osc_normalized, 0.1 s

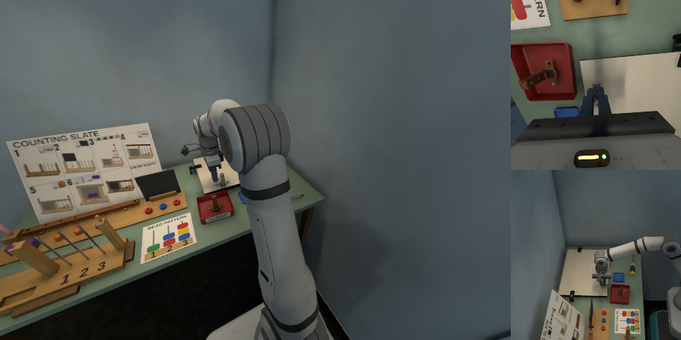R 589 29 75, 0 0 -100, 100 1 0, 7. Base. Camera 3 113 515, 74 -34 -58, -42 -91 0

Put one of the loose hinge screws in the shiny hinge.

[0.000, 0.000, -0.006, 0.000, 0.000, 0.000, 1.00, 0.000, 0.000, 0.000]
